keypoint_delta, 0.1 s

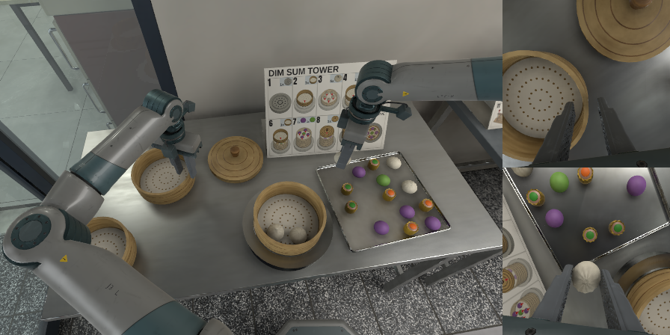R 253 638 478, 0 100 0, -38 0 -92, 41. L -205 705 481, 0 100 0, 95 0 -31, 34. Base. Camera 802, -1 82 57, 100 1 0

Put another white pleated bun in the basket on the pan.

R464500452486500499513500500 L500500500 B500500500
